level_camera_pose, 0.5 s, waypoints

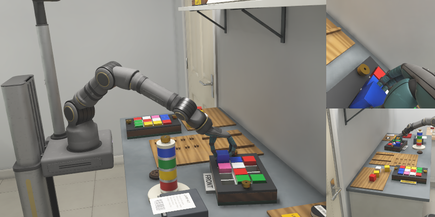R 179 500 1097, 11 99 1, 99 -11 -3, 36, tips 13 12 104, 18 60 105, 4 61 105. Base. Camera 1493, -2 28 96, 100 7 0
R545625524511599501599489497036t500500500i500500500m500500500 B500500500

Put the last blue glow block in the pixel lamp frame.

R545629524511599500599489497021t501512498i500493498m500496499
